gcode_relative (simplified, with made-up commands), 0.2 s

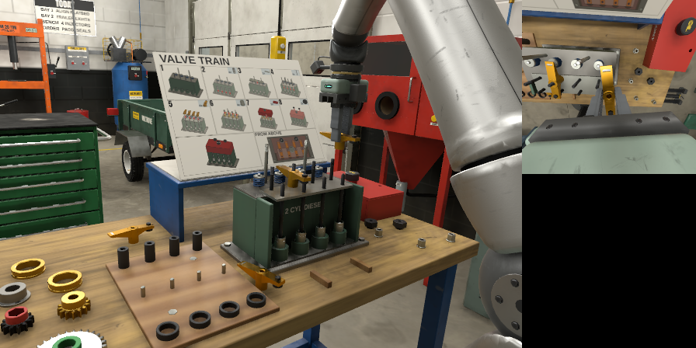R 550 -255 233, 1 0 -100, 14 -99 0, 21. Base. Camera -55 367 366, 80 -54 -26, -55 -83 4

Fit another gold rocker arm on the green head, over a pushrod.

G91 G1 X-7.3 Y20.6 Z-1.5 A-0.3 B0.3 C-5.9 S0.0
